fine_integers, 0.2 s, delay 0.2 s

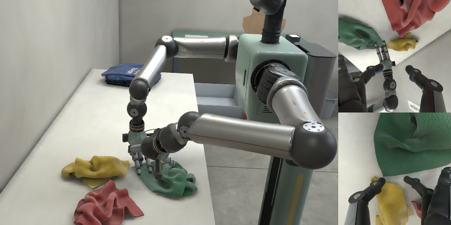R 522 26 853, 0 0 -100, -39 92 0, 41, tips 0 -30 145, 23 101 131, 0 28 147, -23 102 129. L 480 264 1032, 38 -67 -64, 92 28 26, 50, tips 0 34 145, 23 -103 129, 0 -33 146, -23 -101 131. Base. Camera 417 1241 1625, -1 -91 -41, -100 -1 5
52244,2599,85339,6221,-30752,19,4072,0,-3001,14526,2303,10100,13067,0,2840,14721,-2303,10231,12937,47952,26430,103194,14758,17570,-3682,4964,0,3421,14501,2303,-10277,12898,0,-3313,14631,-2303,-10102,13066,0,0,0

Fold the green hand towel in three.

52151,2597,84751,6236,-30767,17,4054,0,-2970,14524,2303,10325,12846,0,2851,14715,-2303,10279,12883,47955,26435,103186,14756,17570,-3685,4996,0,3434,14509,2303,-10251,12877,0,-3344,14634,-2303,-10327,12845,-2,-17,0
